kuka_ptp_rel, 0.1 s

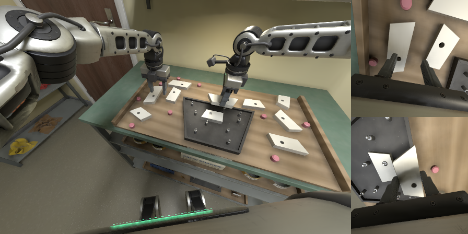R joints 107 51 -114 101 -81 78 -19, 452 -250 887, 0 0 -100, 91 -41 0, 48. L joints 99 -5 -126 42 -56 74 15, 572 17 859, 0 0 -100, -40 -92 0, 55. Torso joints 348. Base. Head -7 51. Camera 115 -9 1215, 62 -8 -78, -12 -99 0

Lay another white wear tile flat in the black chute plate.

R: PTP_REL {A1 -0.01, A2 0.05, A3 0.03, A4 0.04, A5 -0.02, A6 0.01, A7 0.00}
R: GRIP(38.4)
L: PTP_REL {A1 0.03, A2 0.00, A3 0.00, A4 0.06, A5 -0.01, A6 -0.01, A7 0.05}
